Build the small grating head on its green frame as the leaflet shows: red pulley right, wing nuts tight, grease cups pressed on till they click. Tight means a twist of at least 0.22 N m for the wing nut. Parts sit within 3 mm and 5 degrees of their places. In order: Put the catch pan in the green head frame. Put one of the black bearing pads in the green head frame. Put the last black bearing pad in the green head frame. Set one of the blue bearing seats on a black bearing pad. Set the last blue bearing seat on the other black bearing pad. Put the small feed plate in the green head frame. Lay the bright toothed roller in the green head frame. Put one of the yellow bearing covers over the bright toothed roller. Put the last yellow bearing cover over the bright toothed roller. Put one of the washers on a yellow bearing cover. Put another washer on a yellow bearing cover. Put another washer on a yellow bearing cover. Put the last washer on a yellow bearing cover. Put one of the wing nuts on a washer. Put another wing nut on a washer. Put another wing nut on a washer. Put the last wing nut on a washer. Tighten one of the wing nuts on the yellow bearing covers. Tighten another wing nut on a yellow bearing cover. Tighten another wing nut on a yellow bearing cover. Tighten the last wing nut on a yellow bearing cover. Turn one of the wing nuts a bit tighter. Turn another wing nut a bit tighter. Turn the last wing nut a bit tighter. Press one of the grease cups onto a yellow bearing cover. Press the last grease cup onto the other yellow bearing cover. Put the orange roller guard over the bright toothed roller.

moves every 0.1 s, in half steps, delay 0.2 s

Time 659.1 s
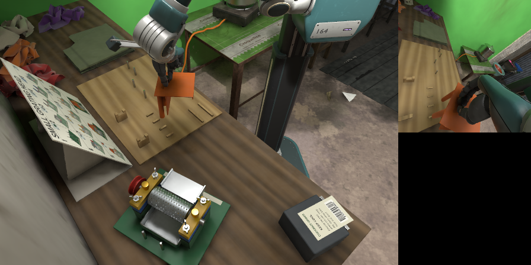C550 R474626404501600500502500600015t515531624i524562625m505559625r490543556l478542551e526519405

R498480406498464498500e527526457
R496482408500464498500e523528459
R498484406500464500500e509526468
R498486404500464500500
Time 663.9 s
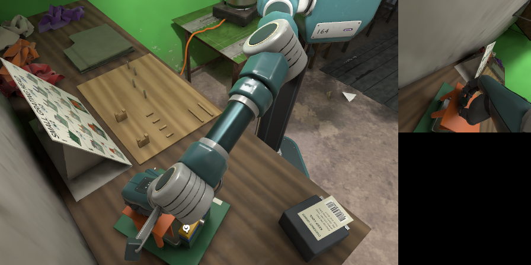C550 R470641313502600507417498555015t514531624i524561625m505559625r490543556l478542551e536578366

hold
hold
hold
hold
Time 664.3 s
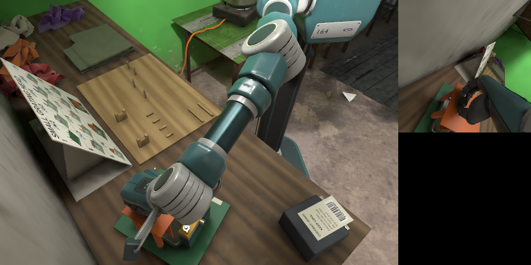C550 R469641313503600507417498555015t515531624i524561625m505559625r490543556l478542551e536578366

R502492506
R502488506
R502484506
R504482506
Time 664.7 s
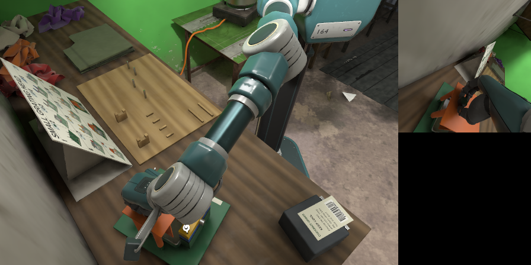C550 R470641313503600507417498555015t515531624i524561625m505559625r490543556l478542551e536578366

hold
hold
hold
hold
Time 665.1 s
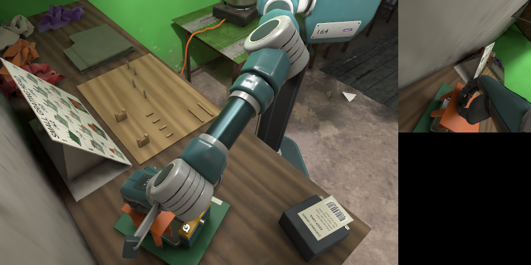C550 R470639313503600507417498555015t515530624i524561625m505559625r490543556l478542551e537576366

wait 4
R504496506
R504496506500496498500
R502498506500494496500
R502502506
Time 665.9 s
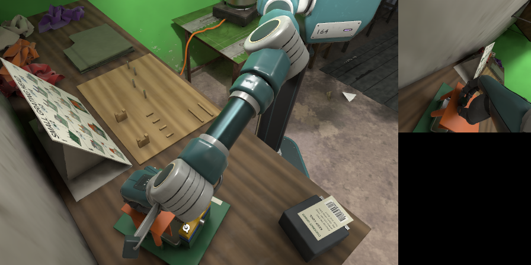C550 R470639313503600507417498555015t515530624i524561625m505559625r490543556l478542551e537576366

R502504506
R504502504
R504500504
R504502506
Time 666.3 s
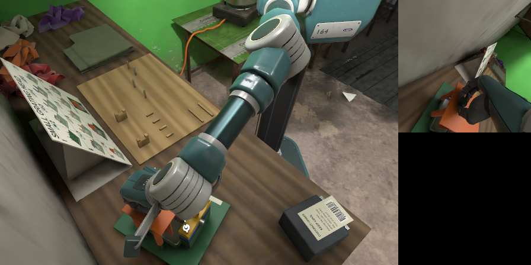C550 R470640314504600507415500553015t515530624i524561625m505559625r490543556l478542551e537576366

R502504506
R502504504
R502504504
R504506504e496522500
